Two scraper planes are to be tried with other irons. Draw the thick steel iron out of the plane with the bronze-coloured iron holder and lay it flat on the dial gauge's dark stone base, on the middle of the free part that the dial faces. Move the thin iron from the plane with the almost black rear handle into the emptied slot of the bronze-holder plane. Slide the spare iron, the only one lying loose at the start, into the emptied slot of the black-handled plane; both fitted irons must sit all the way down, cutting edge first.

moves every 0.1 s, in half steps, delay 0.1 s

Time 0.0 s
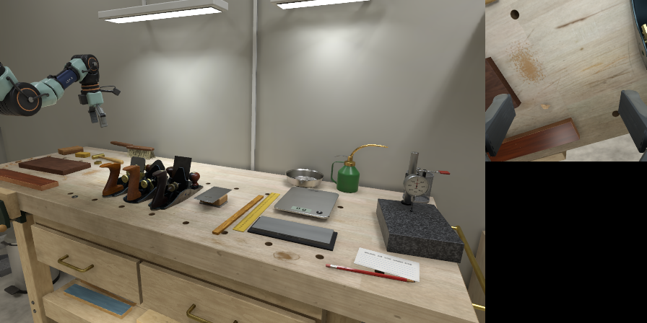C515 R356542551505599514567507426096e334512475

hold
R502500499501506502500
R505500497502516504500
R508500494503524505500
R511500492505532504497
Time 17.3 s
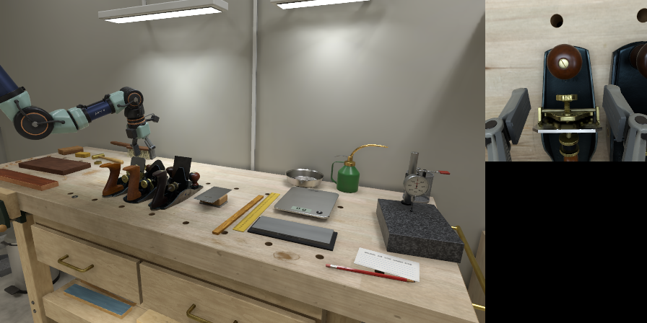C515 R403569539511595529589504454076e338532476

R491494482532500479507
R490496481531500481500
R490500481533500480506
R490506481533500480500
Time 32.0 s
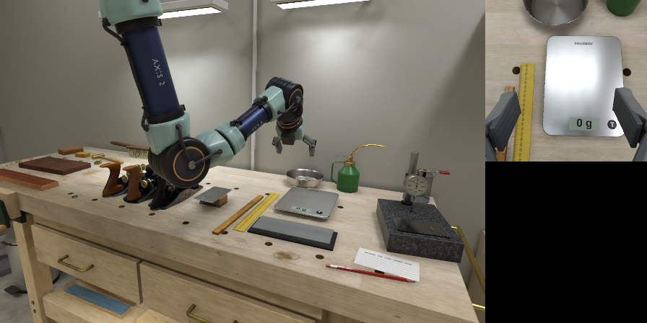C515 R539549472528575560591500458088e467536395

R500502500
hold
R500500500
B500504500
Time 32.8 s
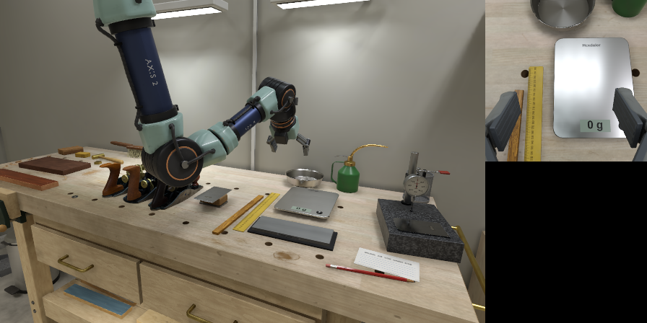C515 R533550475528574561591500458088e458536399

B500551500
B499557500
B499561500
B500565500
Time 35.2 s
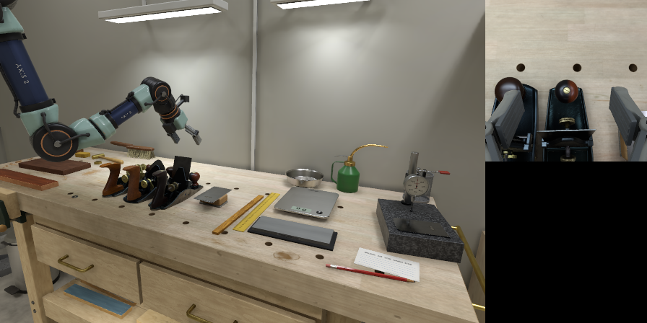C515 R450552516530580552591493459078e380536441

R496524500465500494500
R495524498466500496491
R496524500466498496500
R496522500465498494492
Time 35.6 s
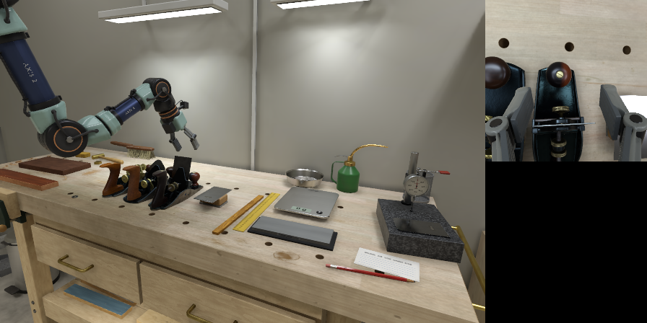C515 R449557516533590530591479463064e382534447

R495522498465500494500
R495524498465502494493
R495524498466504491500
R494524497466504491493
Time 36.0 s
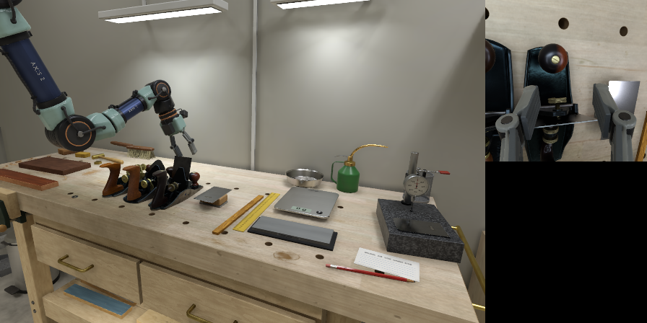C515 R448563516538592505589465469052e383532454

R493524495466504491500
R494526494466504491494
R494526494468506490500
R494524494469506489496
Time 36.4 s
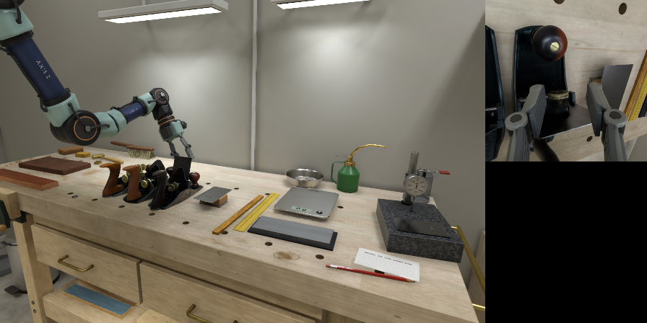C515 R447568515544587480585452477041e383530461

R494524494472506490500
R498524492476504493500
R504522491486502496500
R509522491495502498500
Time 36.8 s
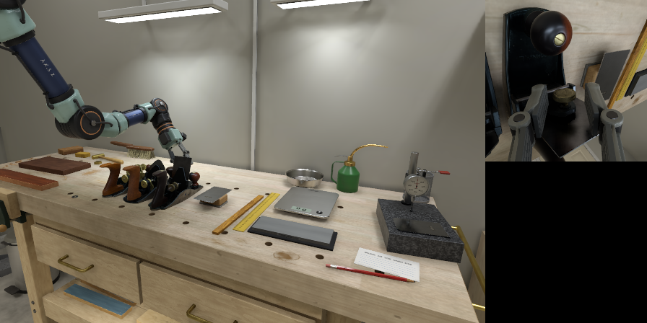C515 R447574513548580464581444483037e384527466

R506514494
R502504499
R500500500
R500500500500500500473
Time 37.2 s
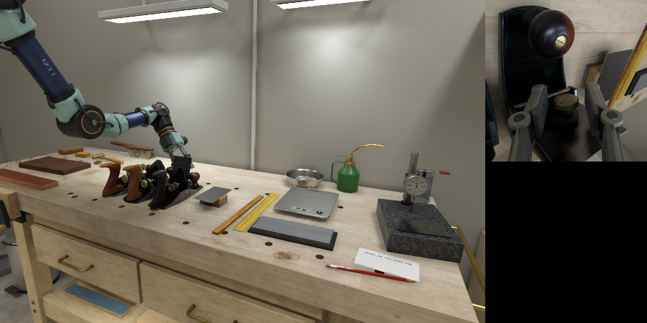C515 R448575512548580463581443483037e384527466

hold
R500500500
hold
hold
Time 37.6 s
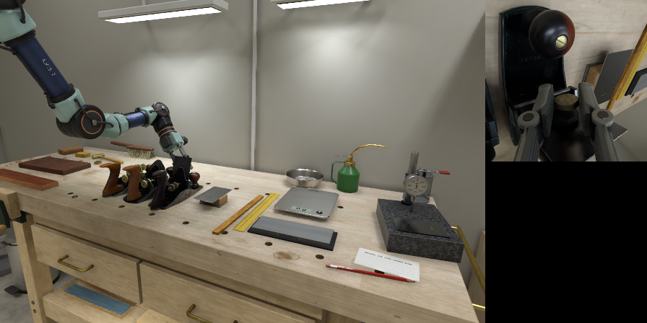C515 R448575512548580463581443483024e384527466

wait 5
R502500499
hold
hold
R504500498507504512500
R504498498511510526500
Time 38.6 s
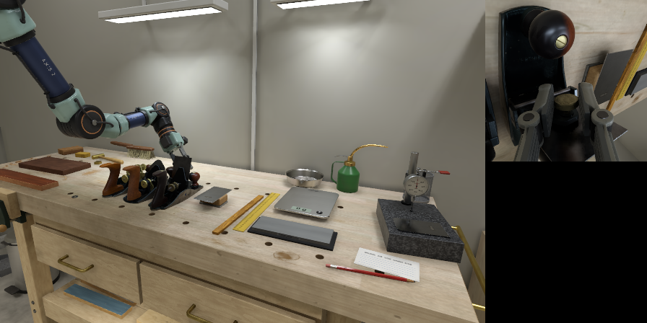C515 R448575512545582464582446481024e385527466

R504498498514512531500
R504498498514510531500
R504500498514510531500
R504500498515512533500
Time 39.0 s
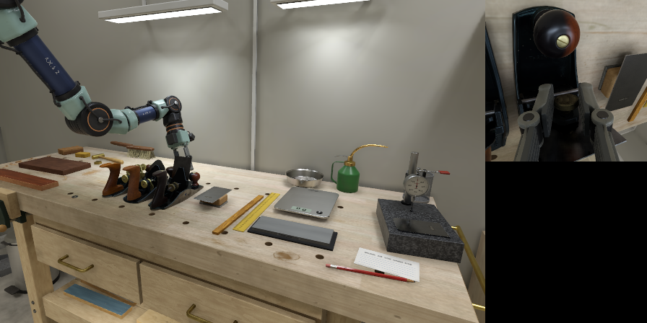C515 R448575512522593471590469469024e392525467

R504500498515512533500
R504500498514510531500
R504500498514510531500
R504500498514510531500
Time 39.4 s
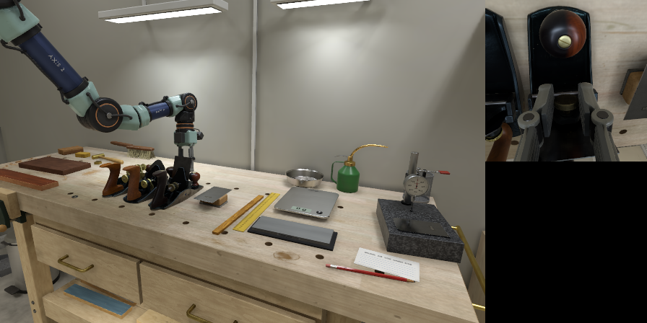C515 R449575512496598481591495458024e399521466

R504500498514510531500
R504500498514510531500
R504502498514510531500
R504502498514510531500
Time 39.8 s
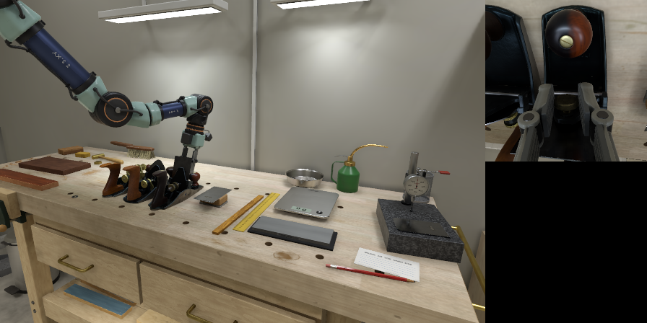C515 R450575512472596494585522452024e408517466

R502502499513510529500
R502502499513510529500
R501502497514510531500
R501502497513510529500
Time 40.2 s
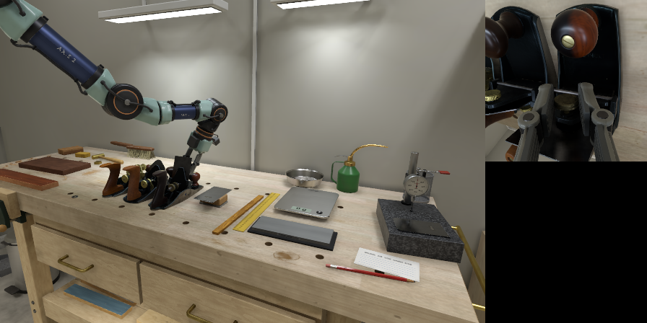C515 R450575511451587507573545449024e417511465

R501500497508506519500
hold
R500500500500500500500
hold
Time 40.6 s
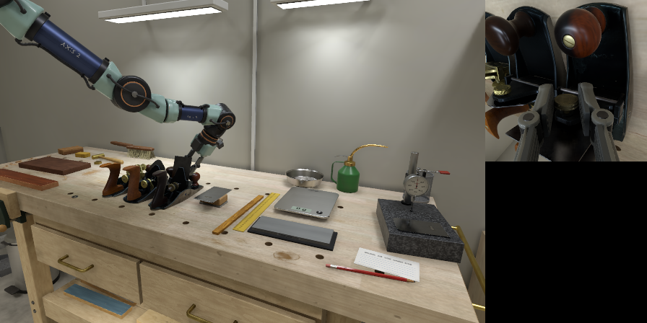C515 R450575511444582511567553449024e421508464

R500500500500500500512
hold
hold
hold
R500500500499500498500
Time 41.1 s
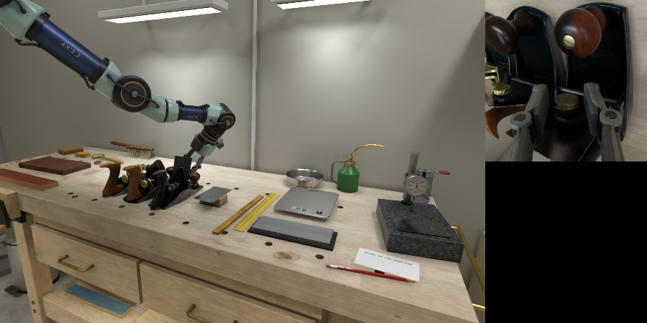C515 R450575511444582511567553449036e421507464

R498500501492496486500
R498500501488490473500
R496500502486488469500
R496500502485488467500
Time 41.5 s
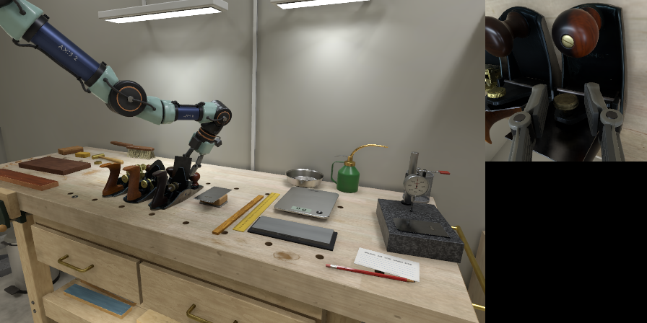C515 R450575511455589504576540449036e414513465

R496498502484486466500
R496500502483486468500
R496500502483488468500
R496500502484488466500
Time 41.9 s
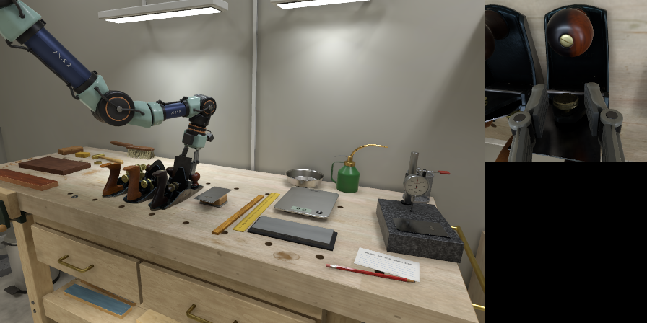C515 R450575512479597490587514454036e404519466

R496500502484488466500
R496500502485486467500
R498502501485486467500
R498502501484488466500
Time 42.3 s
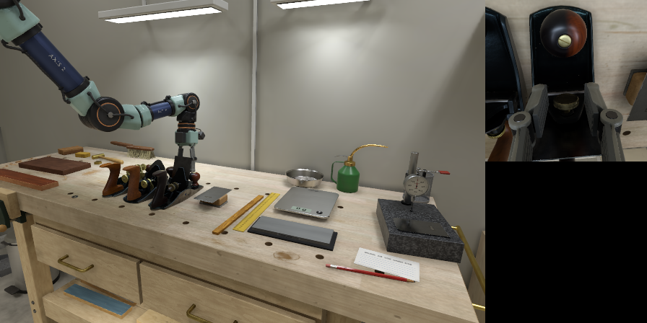C515 R449575512505597478592487462036e396523466

R496502502482488467500
R496500502483488468500
R496502500485488467500
R497502499485488467500
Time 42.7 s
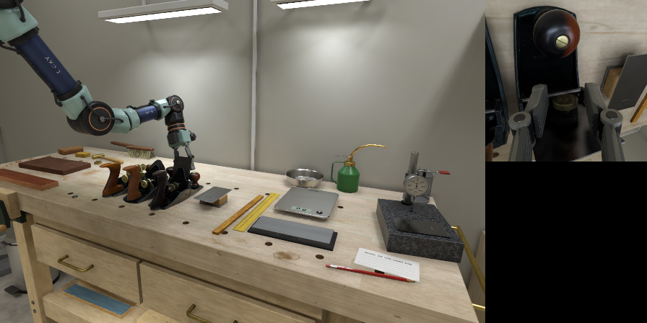C515 R448575512531589468588460474036e388526466

R497502499488490473500
R499500503492492481500
hold
hold
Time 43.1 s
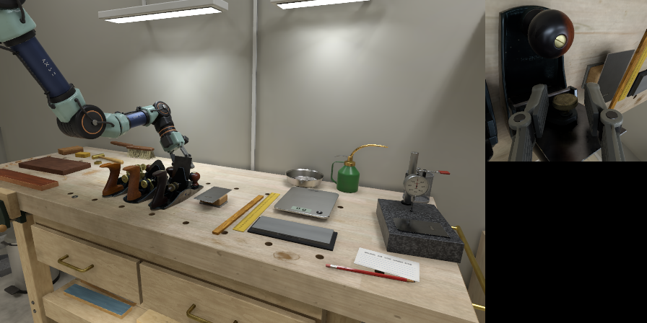C515 R448575512548580464581443483036e384527466

hold
R500500500500500500474
hold
hold
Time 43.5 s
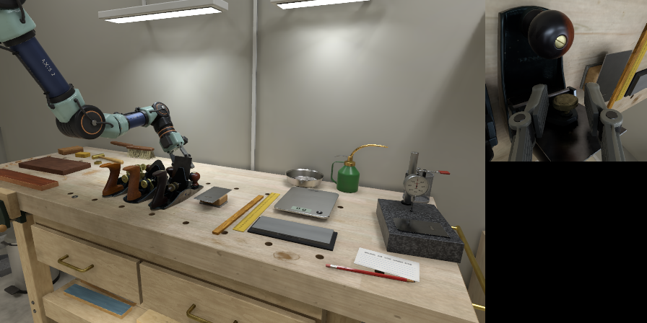C515 R448575512549580464581443483030e384527466

hold
hold
hold
hold
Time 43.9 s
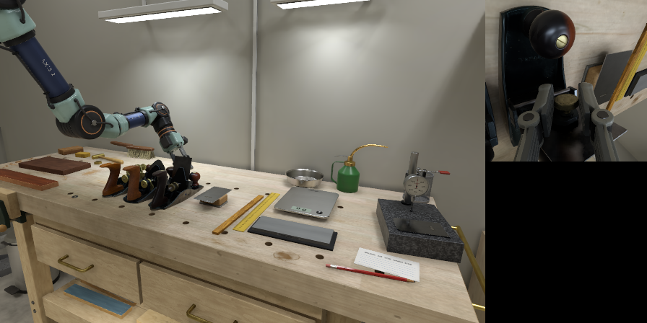C515 R448575512548580464581443483024e384527466

hold
R502500499505506513500
R504500498511510526500
R504498498513512529500
R504498498514512531500
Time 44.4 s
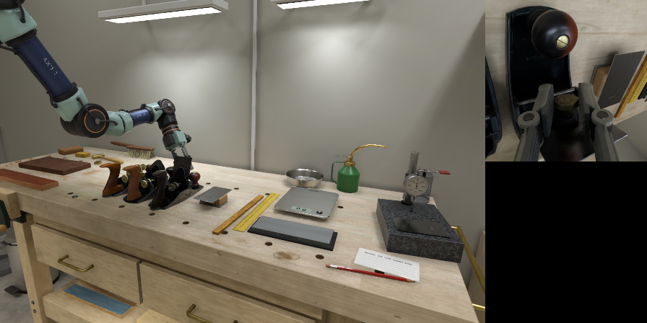C515 R448575512533588467587458475024e388526466

R504500498514512531500
R503500496514512531500
R503500496514510531500
R501500497514510531500
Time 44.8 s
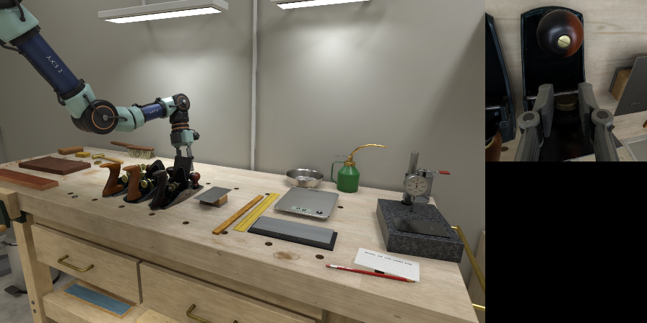C515 R449575512509597476591483463024e396523467

R501500497513510529500
R501500497513510529500
R503502496513512532500
R503502496513512532500
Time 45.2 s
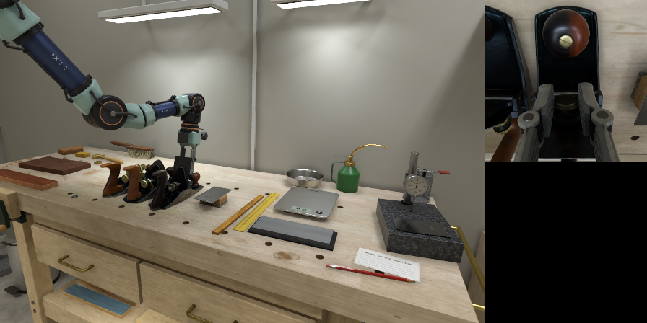C515 R449575512484598488589509455024e404519466

R503502496514510531500
R501502497513510529500
R501502497513510529500
R501502497514510531500
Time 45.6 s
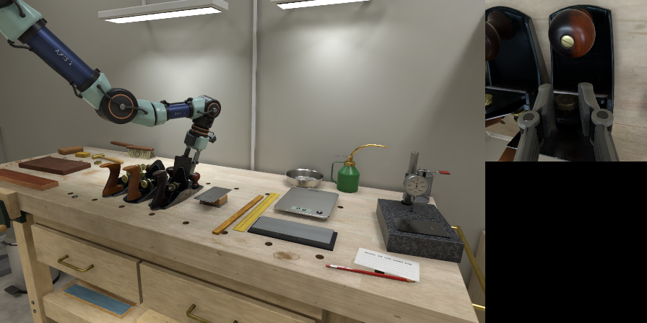C515 R450575512461592500580534450024e412514465

R501502497514510531500
R501502497512510527500
R501502497507506517500
R499500498501502506500
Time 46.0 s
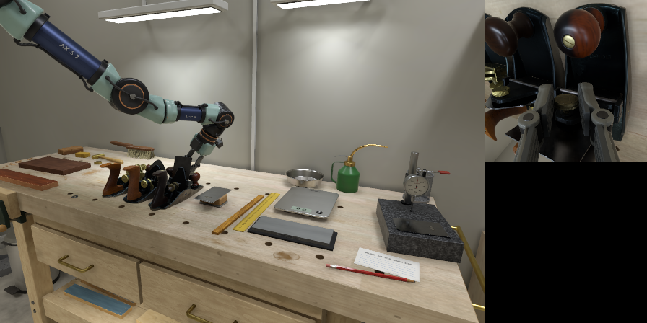C515 R450575511445582512568553449024e420508464

R499500498
hold
R499500498498500501512
hold
hold
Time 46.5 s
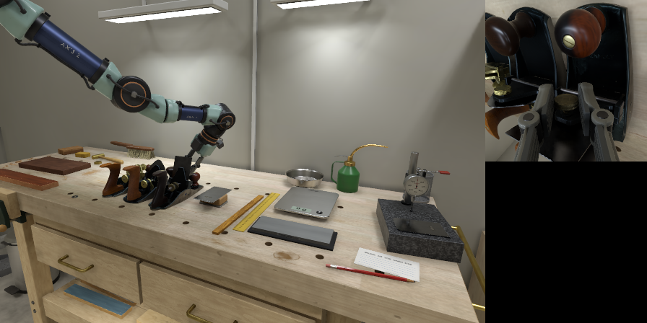C515 R450575511444582512567553448029e421508464

hold
R503498501501500497507
R507486501502500492500
R512472501506502486509
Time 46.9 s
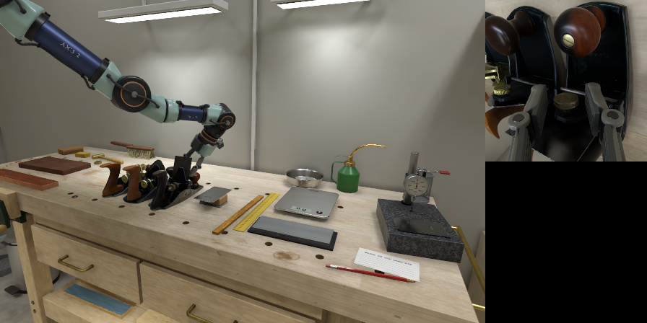C515 R451575511445583512568552449043e419509463

R510468506509504479500
R504472507512504471510
R498474510514504467500
R498474510514506467509
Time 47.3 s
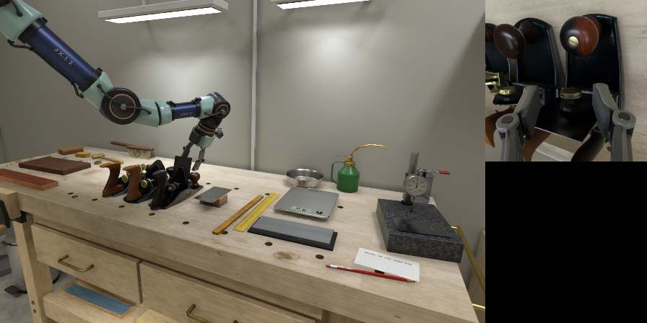C515 R452568512462590520575543450058e409520458

R499478507514504467500
R497482504516502466508
R494486501516502466500
R493488499517502468508
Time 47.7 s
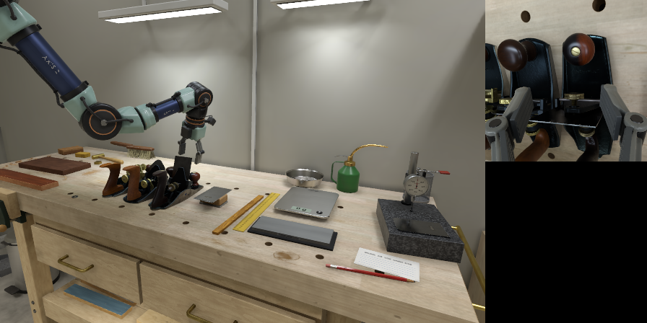C515 R452563514486594531583528452072e398528452

R491492496520500469500
R492494493519498467507
R491498491517498468500
R489500492520498469505
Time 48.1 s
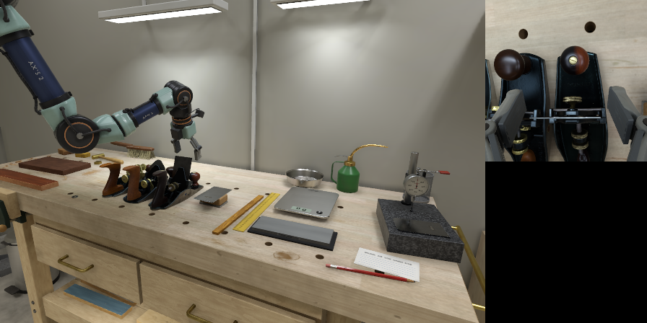C515 R450561512508590543588514455083e385534443

R487504489522498470500
R490506490523498472500
R492514489522500477500
R493520488521500484500
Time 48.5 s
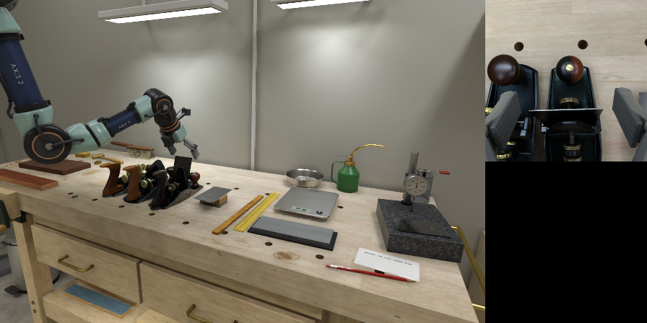C515 R448562510526578557591501458087e372538433

R496524488516500491500
R495524491
R498514496
R499504498502500499500
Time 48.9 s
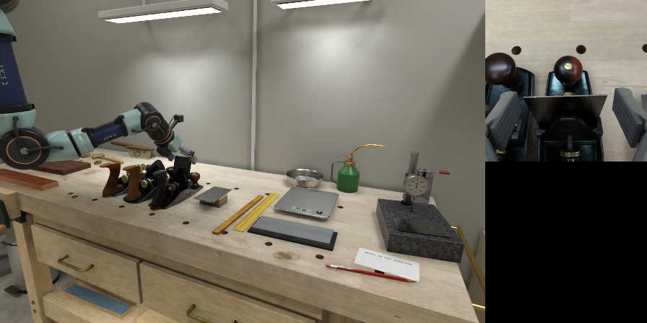C515 R447567508530571564591500458087e367538430

hold
R500500500500502500473
hold
R500500500500500500500
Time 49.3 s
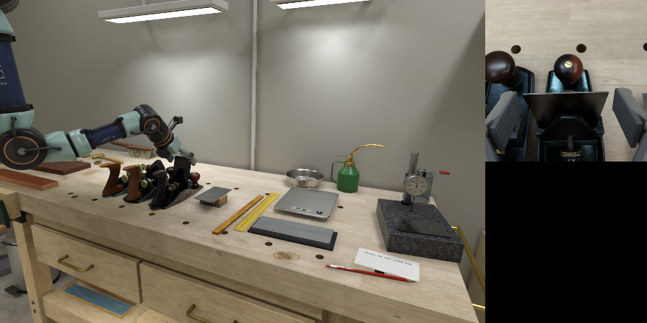C515 R447567508530571564590500457084e366538429

hold
hold
hold
hold
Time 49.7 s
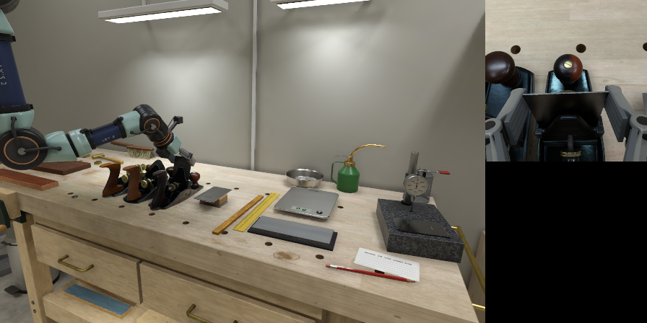C515 R447567508530571564590500457072e366538429

hold
R503484505
R506468511
R509452516
R508440519
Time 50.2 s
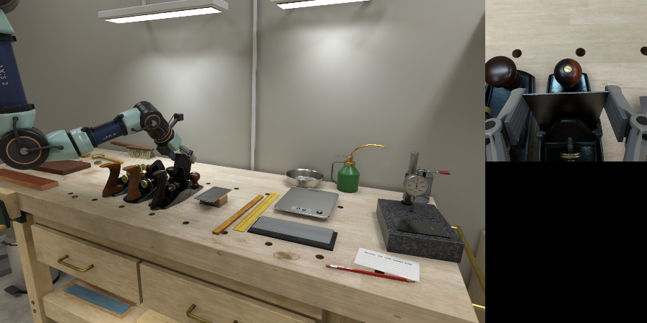C515 R448563509530571564590500457072e369538431

R510430522
R510428522
R512428523
R511430521
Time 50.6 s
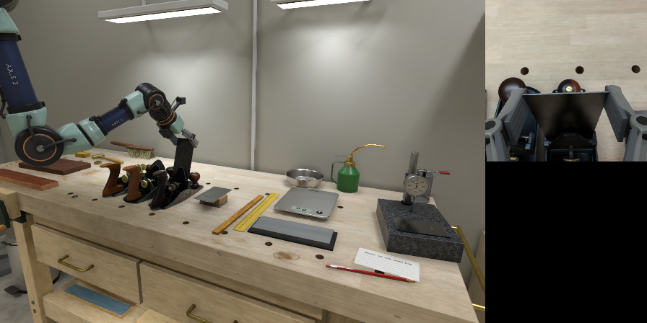C515 R450548514530571564590500457072e376537437

R508444519
R507458512
R504478507
hold
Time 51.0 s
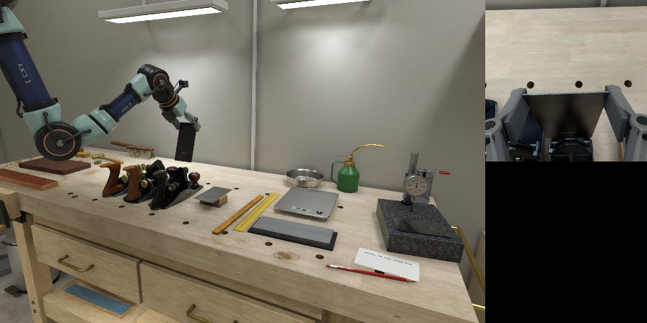C515 R451537517530571564590500457072e382535441

hold
hold
B500503500
B500513500
B500527500
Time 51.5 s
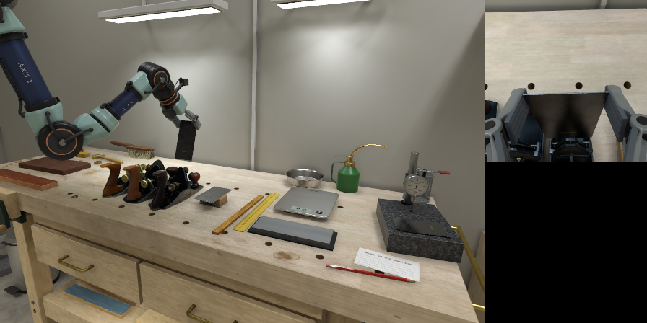C515 R451537518530571564590500457072e380535442

B500541500
B499551500
B499558500
B499561501
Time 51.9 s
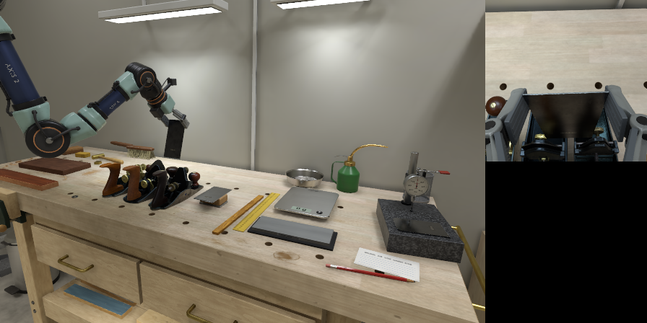C515 R434537526530571564590500457072e361535451

B500561501
B500556500
B500547500
B499536500
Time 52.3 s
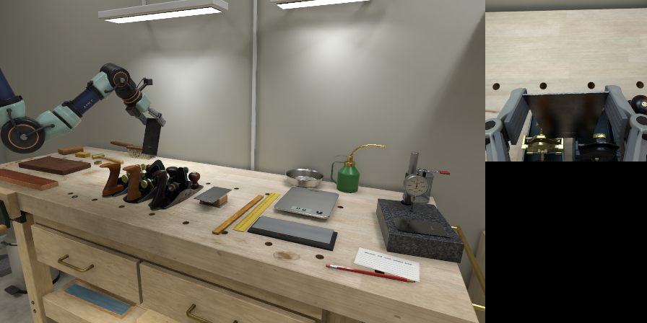C515 R411537538530571564590500457072e339535462

B499522500
B500509500
hold
hold
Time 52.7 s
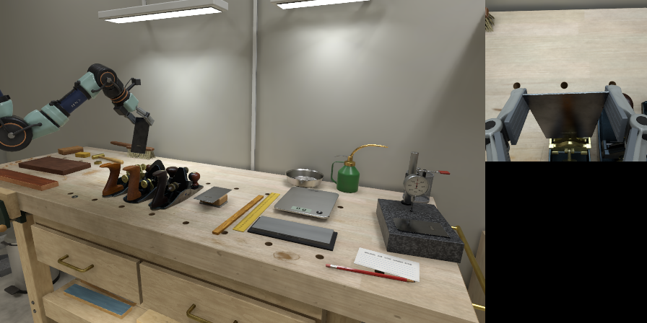C515 R403537541530571564590500457072e334535465

hold
hold
hold
R498524496502504499500
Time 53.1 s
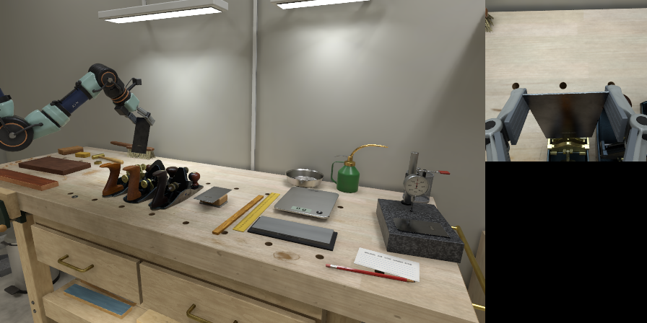C515 R404537541530571564590500457072e334535465

R495546491504506498500
R493550488504506500500
R497536490
R497520495
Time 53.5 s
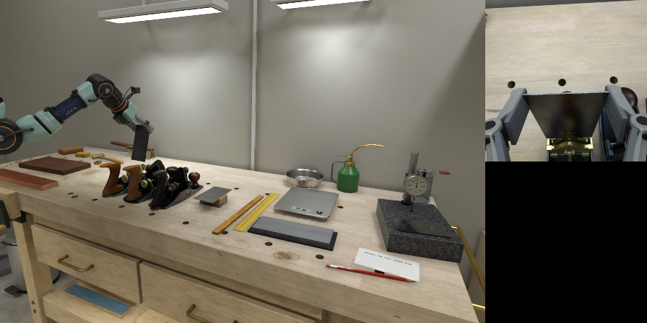C515 R403546539533569565589501454072e328537460

R499508498
R500500500
hold
hold
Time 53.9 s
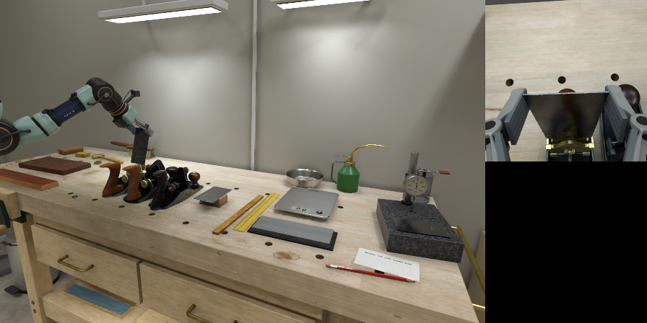C515 R403547539533569565589501454072e328537460

hold
R500500500
R502502499501500497500
R501506497
R501508497
R499508498
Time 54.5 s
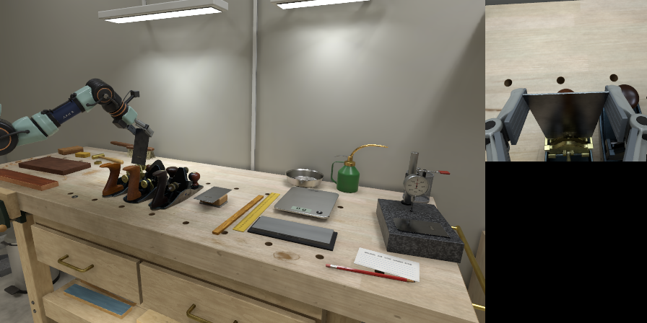C515 R403548539533568565589500454072e327537459

R498508496
R498508496
R500500500
hold
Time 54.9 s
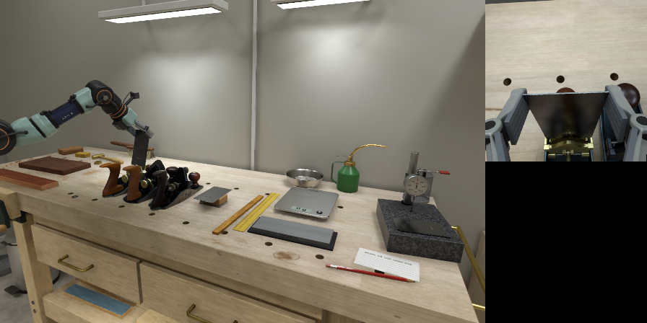C515 R403549539533568565589500454072e326537459

hold
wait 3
R501492502
R502486504
R504488503
